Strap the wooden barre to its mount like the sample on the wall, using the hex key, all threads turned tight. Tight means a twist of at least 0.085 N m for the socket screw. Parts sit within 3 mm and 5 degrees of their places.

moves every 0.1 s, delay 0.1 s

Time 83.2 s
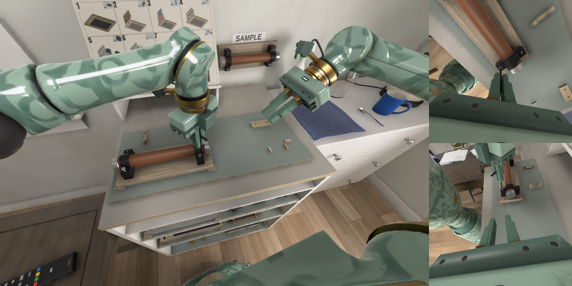C549 R532568327429566476467499594020e621542289 L487585315501600499569500572005e423533281 E480549

L499500500500555501500e500493499
L499500500500555501500
L499500500500554501500
L499500500500555501500
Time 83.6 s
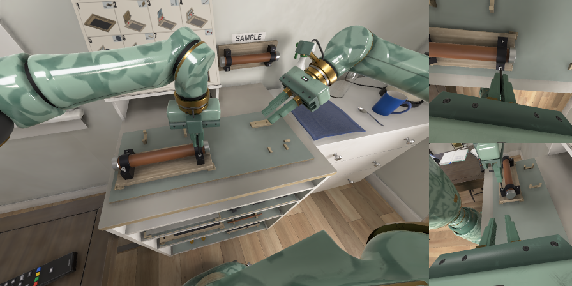C549 R532568327429566476467499594020e621542289 L487585315501600498600499497005e423529281 E480549

L499500500500555501500
L499500500500555501500
L499500500500555500500
L499500500500555501500
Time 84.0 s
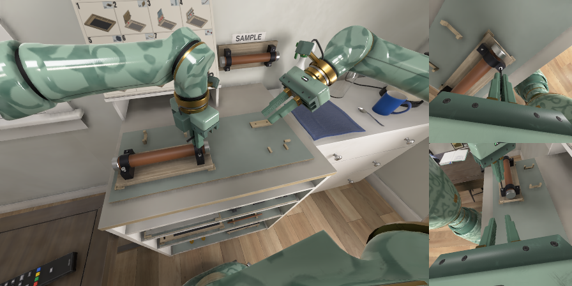C549 R532568327429566476467499594020e621542289 L487585315501600498565498424005e424525280 E480549

L499500500500555501500e501495499
L499500500500555501500
L499500500500555501500
L500500500500554501500
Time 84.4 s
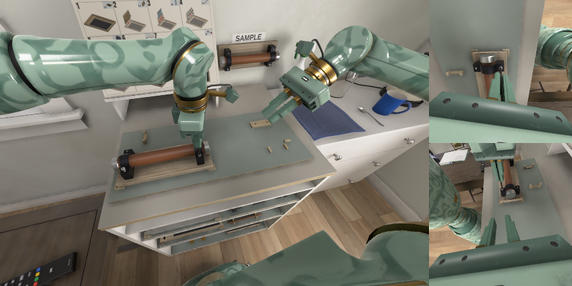C549 R532568327429566476467499594020e621542289 L487585316501600498486499401005e424522279 E480549

L500500500500554501500
L500500500500551501500
L499500500500532501500
hold
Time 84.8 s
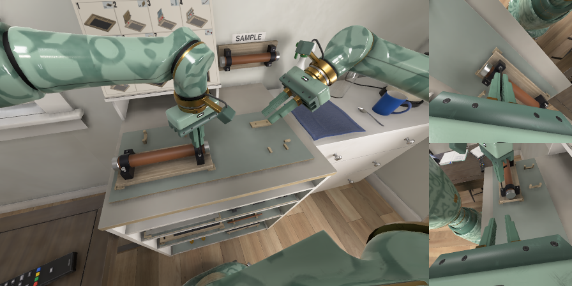C549 R532568327429566476467499594020e621542289 L487585316501600498419500441005e425520279 E480549

L499500500500502500500
hold
hold
L499496499501500501500
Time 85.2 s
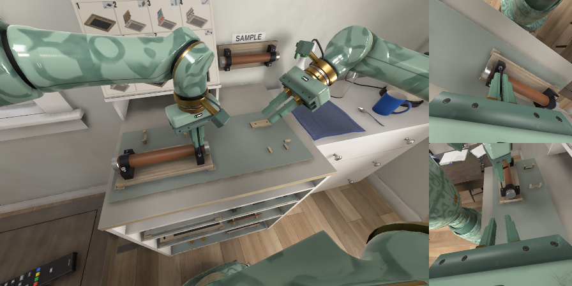C549 R532568327429566476467499594020e621542289 L487585316502600498413501450005e425519279 E480549

L499492499501497501500
L499493499500477500500
L500496499500456500500e498506501
L500499500500447500500e499508502
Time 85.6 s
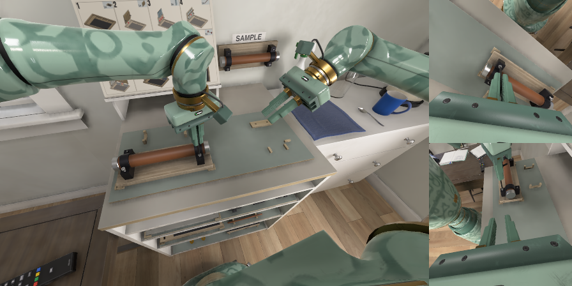C549 R532568327429566476467499594020e621542289 L486583316501600499422500438005e425518279 E480549

L500500500500445499500
L501499499501445499500
L500500498501445500500
L500500498500445500500
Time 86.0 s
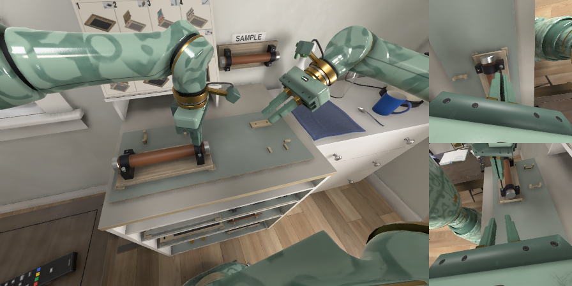C549 R532568327429566476467499594020e621542289 L487583316501600499492499400005e424521279 E480549

L500499499500445499500
L500499499500445499500
L500500499501445500500
L501500500501445500500
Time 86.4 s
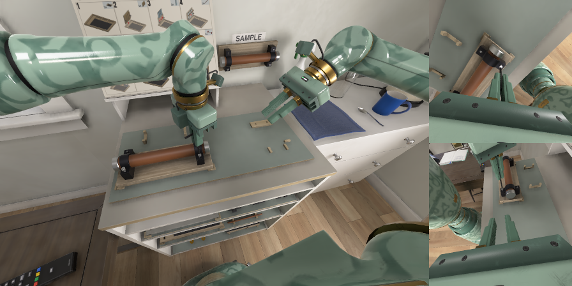C549 R532568327429566476467499594020e621542289 L486583315501600498561498421005e423524280 E480549

L501499500500445499500e499511502
L500500499500445499500
L500500499500445500500
L501499500500445500500
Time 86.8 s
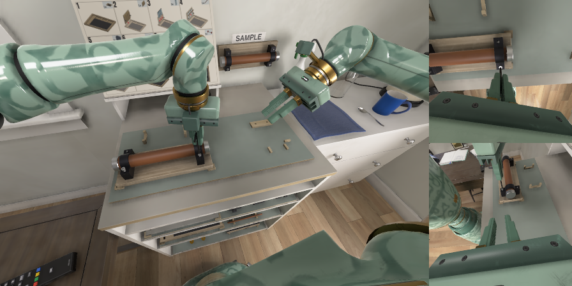C549 R532568327429566476467499594020e621542289 L487583315501600499600498492005e423528280 E480549

L501500500500445500500
L500500499500445499500
L500500499501445499500
L500500500500445500500e501514501
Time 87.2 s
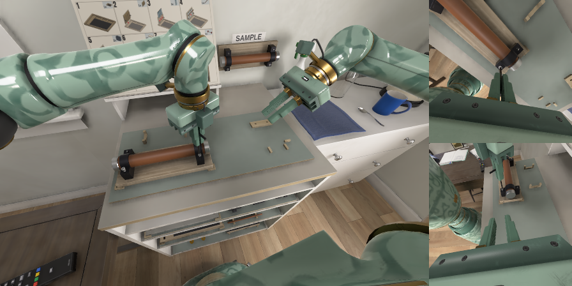C549 R532568327429566476467499594020e621542289 L487583315501600498565500576005e423531281 E480549

L501501500500448500500
L501504500500461500500
L500506499500477500500
L500505499500496500500
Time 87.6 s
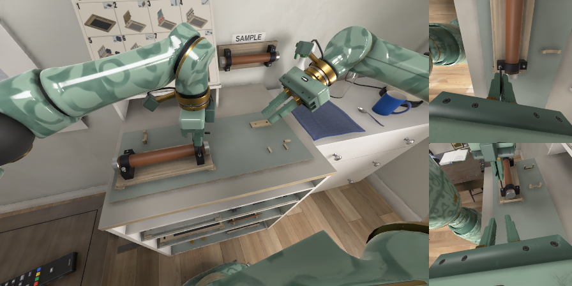C549 R532569327429566476467499594020e621542289 L487584316501600499497501600005e424537282 E480549

L499502499500513500500
L499500499500532500500
L500500499500547501500
L500500499500554501500
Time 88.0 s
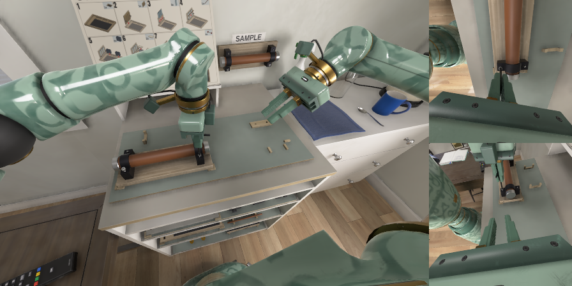C549 R532569327429566476467499594020e621543289 L487585316502600499506501600005e423537281 E480549

L499500499500556501500
L499500499500555501500
L499500500500554501500e500492499
L499500500500555501500
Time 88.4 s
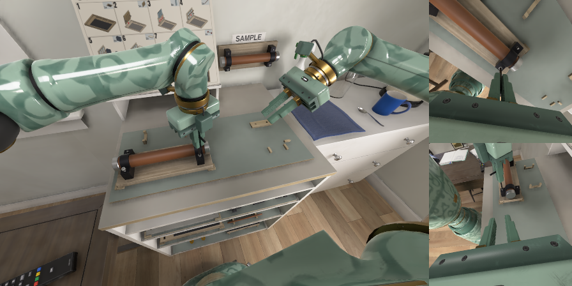C549 R532569327429566476467499594020e621543289 L487585315502600499577500564005e423531281 E480549

L499500500500555501500
L499500500501555501500
L499500500501555501500
L499500500500555501500
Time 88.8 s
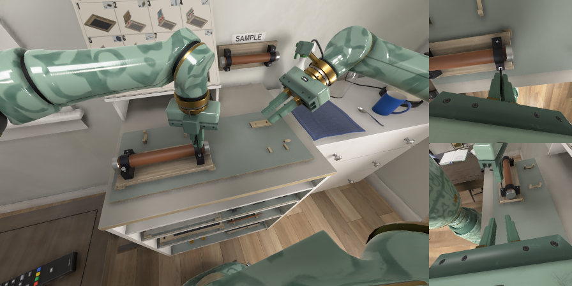C549 R532569327429566476467499594020e621543289 L487585315501600498599499487005e423527280 E480549

L499500500500555501500
L499500500500555501500e500496499
L499500500500555501500
L499500500500555501500
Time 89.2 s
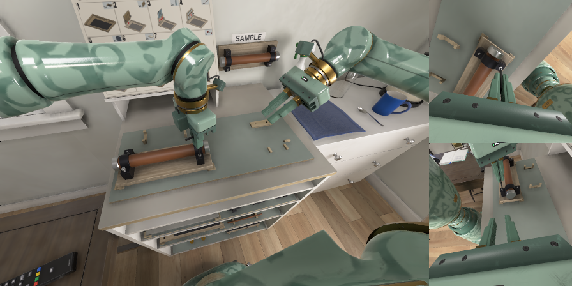C549 R532569327429566476467499594020e621543289 L487585315501600499547498412005e423524280 E480549

L499500500500555501500
L500500500500555501500
L500500500500555501500
L500500500500555501500
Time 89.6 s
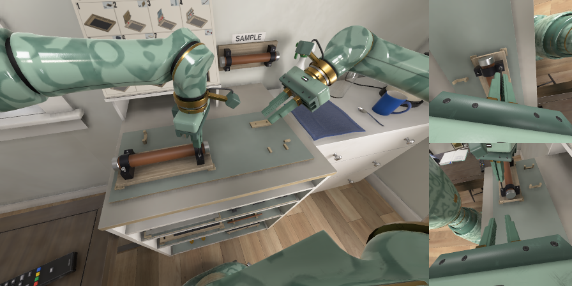C549 R532568327429566476467499594020e621542289 L487585316502600499466499406005e424521279 E480549

L500500500500551501500
L499500500500532501500
hold
hold
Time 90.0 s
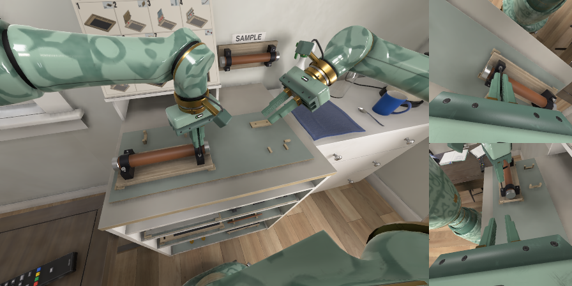C549 R532568327429566476467499594020e621542289 L487585316501600498416500446005e425519279 E480549

hold
L499496500500501500500
L499492500500497500500
L499492499501477501500
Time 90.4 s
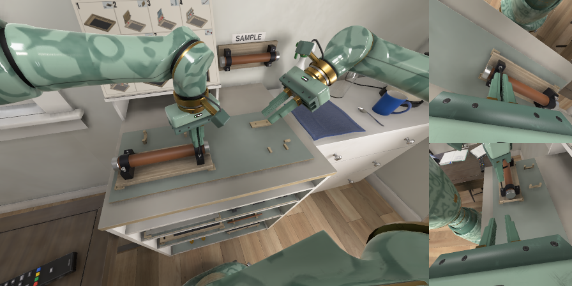C549 R532568327429566476467499594020e621542289 L487584316502600498413501450005e425519279 E480549

L500497499501456500500e498505501
L501499499500447499500
L500500499500445499500
L500500499500445500500
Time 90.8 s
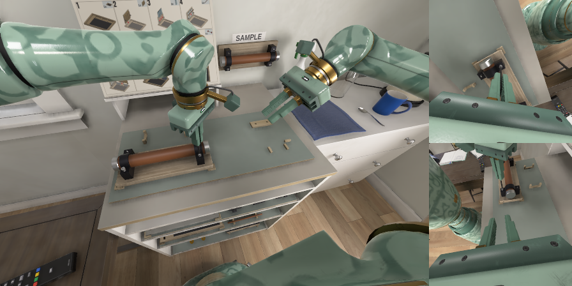C549 R532568327429566476467499594020e621542289 L487583316501600499461499408005e424519279 E480549

L501499498500445499500
L500499499501445499500
L499500499500445500500
L500500499500445500500
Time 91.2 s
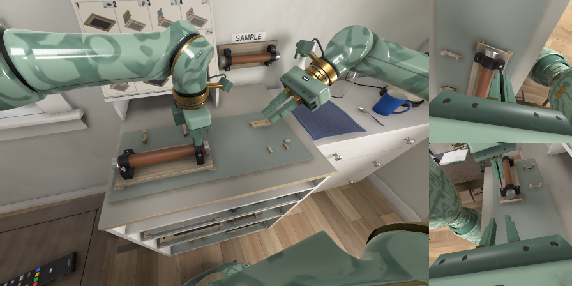C549 R532568327429566476467499594020e621542289 L487583315501600499543498410005e424521279 E480549

L501499499500446499500
L501499499501445499500e499510502
L500500500500445500500
L500500500500445500500
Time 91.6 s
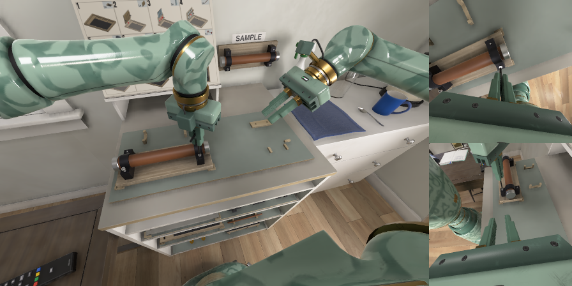C549 R532568327429566476467499594020e621542289 L487583315501600499592498461005e423525280 E480549

L501500499500445500500
L501500499500445500500
L500500500501445499500
L500500500501445499500
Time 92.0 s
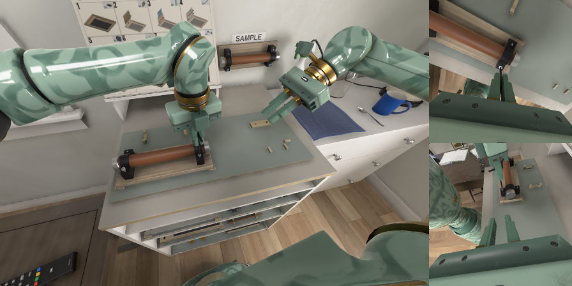C549 R532569327429566476467499594020e621542289 L487583315501600498585500552005e423529281 E480549

L500500499500445499500
L500500499499445500500e502513502
L500501500500448500500
L501504500500460500500
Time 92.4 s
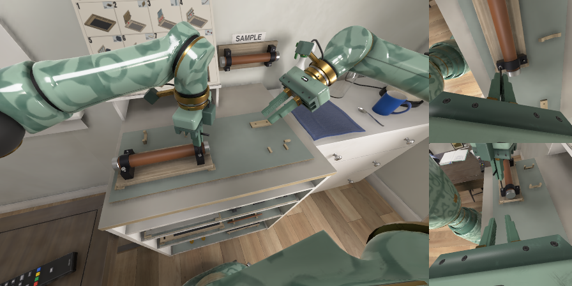C549 R532568327429566476467499594020e621542289 L487583316501600498519501598005e423533281 E480549

L501506499500477500500
L500504499500496500500
L499502499500513500500
L499500499500532500500
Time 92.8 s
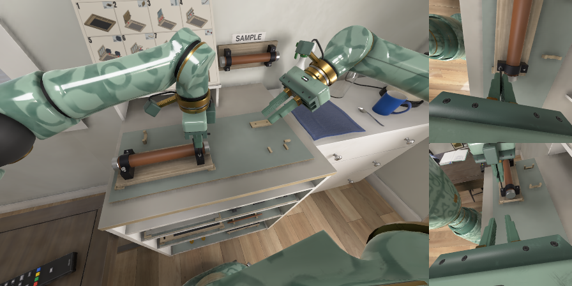C549 R532568327429566476467499594020e621542289 L487585316501600499495502600005e424537282 E480549

L500500499500547501500
L500500499500554501500
L499500499500555501500
L499500499500555501500
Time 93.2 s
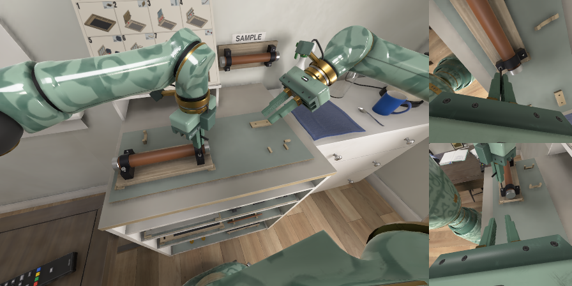C549 R532568327429566476467499594020e621542289 L487585315501600499561500579005e423533281 E480549

L499500500500555501500
L499500500500555501500e500494499
L499500500500555501500
L499500500500555501500
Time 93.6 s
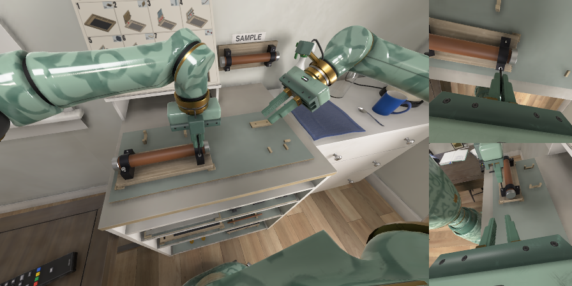C549 R532568327429566476467499594020e621542289 L487585315501600498600499507005e423529281 E480549

L499500500500555501500
L499500500501555501500
L499500500500555500500
L499500500500555501500
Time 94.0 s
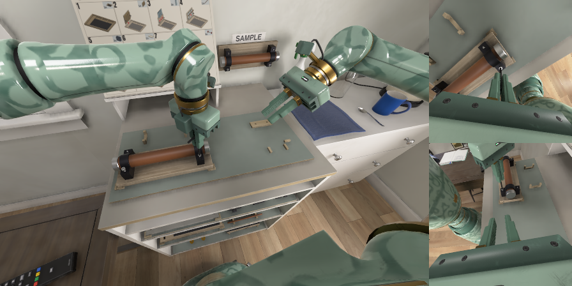C549 R532568327429566476467499594020e621542289 L487585315501600499572498431005e424525280 E480549

L499500500500552501500
L499500500500539501500
L499500500500526501500
L500500500500520501500
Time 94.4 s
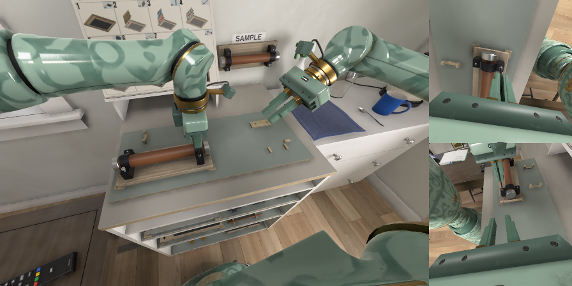C549 R532568327429566476467499594020e621542289 L487585316501600498513498401005e424522279 E480549

L499500500500518501500
L499500500500518500500
L499500500501520500500e498502500
L500500500501533501500
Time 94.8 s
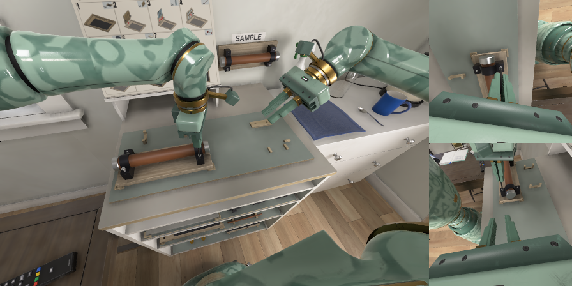C549 R532568327429566476467499594020e621542289 L487585316502600498484499401005e424521279 E480549

L500500500500547501500
L500500500500554501500
L499500500500551501500
L499500500500532501500
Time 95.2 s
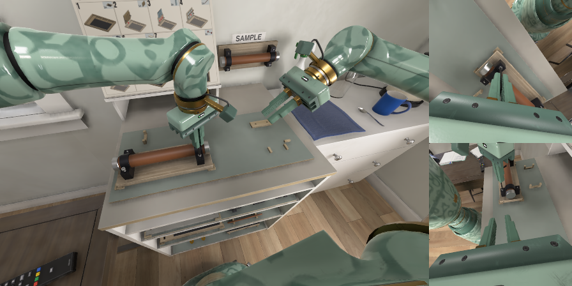C549 R532568327429566476467499594020e621542289 L487586316501600499424500435005e425520279 E480549

hold
hold
hold
L499496499500500500500
L499492499500497500500
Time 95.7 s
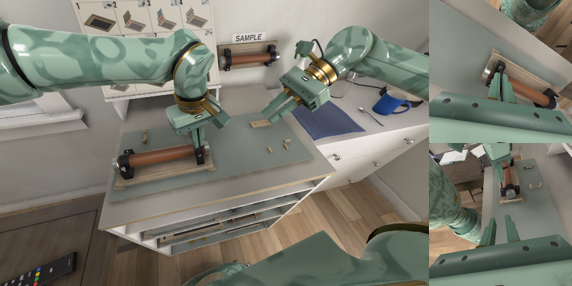C549 R532568327429566476467499594020e621542289 L487586316501600498413500450005e425519279 E480549

L499493499500477500500
L500497499501456500500
L500499500500447500500
L500499500500446499500
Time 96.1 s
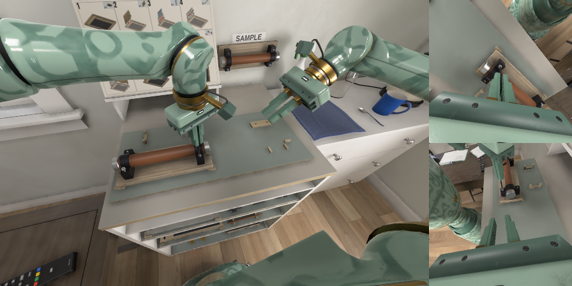C549 R532568327429566476467499594020e621542289 L486583316501600499435500424005e425518279 E480549

L501500499501445499500e498508502
L501500498500445500500
L500500499500445500500
L500499499501445499500
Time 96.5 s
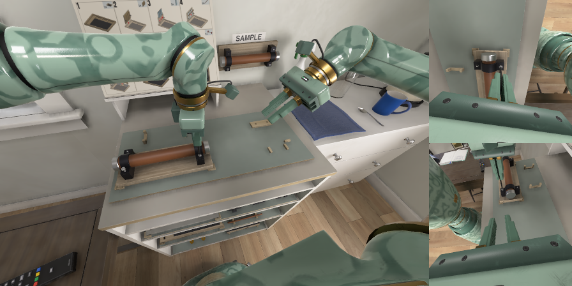C549 R532568327429566476467499594020e621542289 L487583315501600498513498401005e424521279 E480549

L500499498500445499500
L500499499500445499500
L501500500500445500500
L500500500500448500500
